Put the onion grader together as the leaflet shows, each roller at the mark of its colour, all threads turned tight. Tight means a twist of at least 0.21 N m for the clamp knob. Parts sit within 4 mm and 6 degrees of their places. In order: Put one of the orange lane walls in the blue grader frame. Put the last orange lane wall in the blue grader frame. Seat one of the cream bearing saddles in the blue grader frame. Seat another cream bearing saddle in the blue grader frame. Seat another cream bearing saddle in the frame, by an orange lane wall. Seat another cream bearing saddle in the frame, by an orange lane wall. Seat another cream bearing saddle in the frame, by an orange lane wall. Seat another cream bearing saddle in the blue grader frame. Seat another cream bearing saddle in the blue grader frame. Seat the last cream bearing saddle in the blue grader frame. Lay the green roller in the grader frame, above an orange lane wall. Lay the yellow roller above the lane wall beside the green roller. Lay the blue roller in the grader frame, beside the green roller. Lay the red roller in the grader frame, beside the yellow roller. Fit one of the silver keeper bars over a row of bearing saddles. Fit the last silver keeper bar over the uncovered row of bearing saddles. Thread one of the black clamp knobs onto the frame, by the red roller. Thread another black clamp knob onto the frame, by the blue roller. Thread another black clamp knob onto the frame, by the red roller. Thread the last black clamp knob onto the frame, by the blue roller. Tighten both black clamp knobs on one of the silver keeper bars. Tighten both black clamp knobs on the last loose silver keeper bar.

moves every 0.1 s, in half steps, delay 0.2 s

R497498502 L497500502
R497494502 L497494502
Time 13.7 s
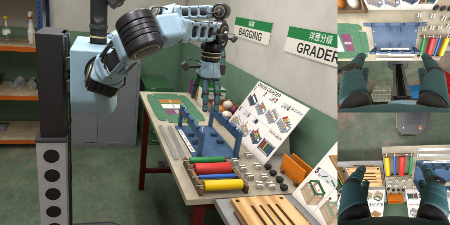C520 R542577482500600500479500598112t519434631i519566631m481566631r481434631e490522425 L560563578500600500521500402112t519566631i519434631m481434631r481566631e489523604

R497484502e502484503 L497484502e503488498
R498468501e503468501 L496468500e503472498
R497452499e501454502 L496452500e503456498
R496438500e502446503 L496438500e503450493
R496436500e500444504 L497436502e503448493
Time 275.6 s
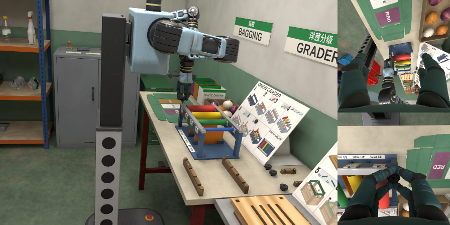C520 R533616611500600500477500597000t520499629i519506632m481501628r481495630e565543543 L540567669500592461600500500112t519566631i519434631m481434631r481566631e468539690

hold
hold
hold
hold
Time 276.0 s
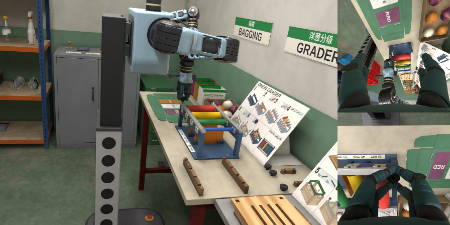C520 R534616611500600500477500597000t520499629i519506632m481501628r481495630e565543543 L541567669500592461600500500112t519566631i519434631m481434631r481566631e468539690

hold
hold
R496506498
R494512502
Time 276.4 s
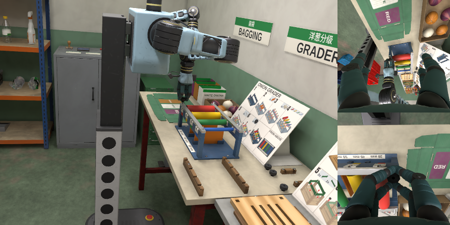C520 R534616611500600500477500597000t520499629i519506632m481501628r481495630e565543543 L541567669500592461600500500112t519566631i519434631m481434631r481566631e467540690

hold
hold
R494502499
hold
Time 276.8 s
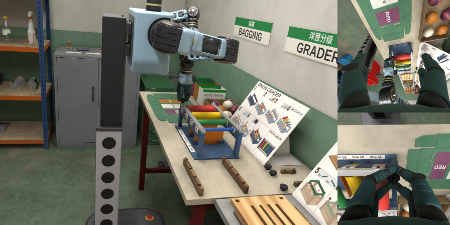C520 R534618611500600500477500597000t520499629i519506632m481501628r481495630e565544543 L541567669500592461600500500112t519566631i519434631m481434631r481566631e467540690

hold
R493500497502538499500e498498504
R493500497502576499500
R493500497500604500500i500478488
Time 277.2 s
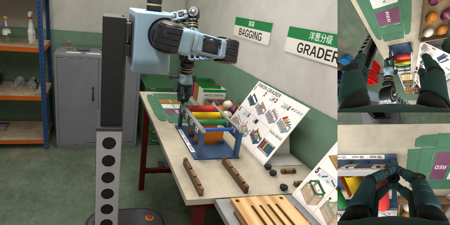C520 R534618611500600500478500598000t520499629i519506632m481501628r481495630e565544543 L541567669500592461600500500112t519566631i519434631m481434631r481566631e467540690

R494500499501614502500
R493500500501618502500e497514499
R493500500502620499500
R493500500500620500500t499509496
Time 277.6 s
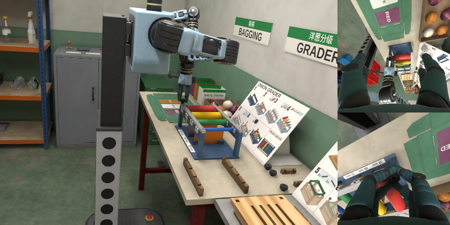C520 R534618611500600500533500594000t520499629i519506632m481501628r481495630e565545543 L541567669500592461600500500112t519566631i519434631m481434631r481566631e467539690

R493500500500620500500
R493500500501620502500e498516497
R493500500503614501500
R493500500502582499500
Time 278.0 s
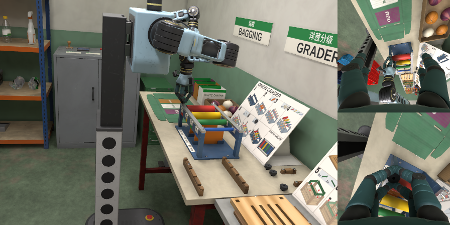C520 R534618611500600500589500545000t520500629i519506632m481501629r481496630e564548542 L541567669500592461600500500112t519566631i519434631m481434631r481566631e467540690

R494500502500546500500
hold
hold
hold
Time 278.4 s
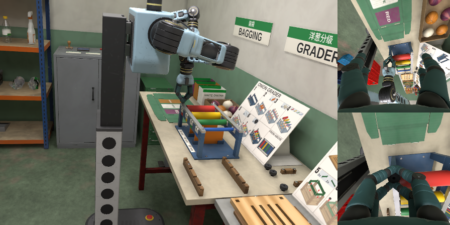C520 R534618611500600500599499512000t520500629i519507632m481501629r481496630e564549542 L541567669500592461600500500112t519566631i519434631m481434631r481566631e467540690

hold
R497498499
hold
hold
hold
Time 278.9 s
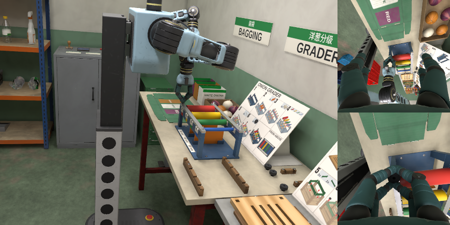C520 R534618611500600500599500510000t520500629i519507632m481502629r481496630e564549542 L541567669500592461600500500112t519566631i519434631m481434631r481566631e467539690

R499498498
hold
Rm500488493r500516491
Rt498507495i500479487m500489492
Rr500515491
Rt499506496i500480488m500490493r500514491
Rt499505496i500481488m500491493r500513491
Rt499505496i500482489
Rt499504496i500483489m500493494r500512492
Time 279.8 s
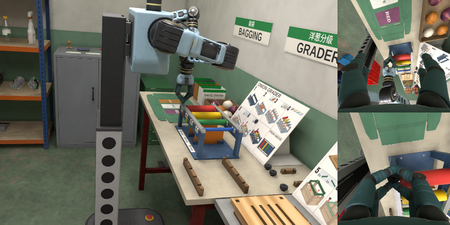C520 R534618611500600500599500510000t520500628i519506631m481502627r481495630e564549542 L541567669500592461600500500112t519566631i519434631m481434631r481566631e467539690

Rt499498498i500491493m500499497r500505495
R498496497t499486502i500507500m500513502r500491501
Rt499476503i500520502m500523504r500479503
Rt499476503i500523503m500525504r500477504
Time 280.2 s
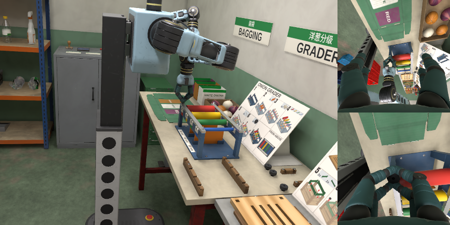C520 R534618611500600500599500510000t520497626i519505629m481503626r481495628e564549541 L541567669500592461600500500112t519566631i519434631m481434631r481566631e467539690

Rt500486502m500518503r500484503
Rt500497501i500507501m500506502r500494501
Rt500502501i500499500m500499501r500501500
Rt500503500r500503499
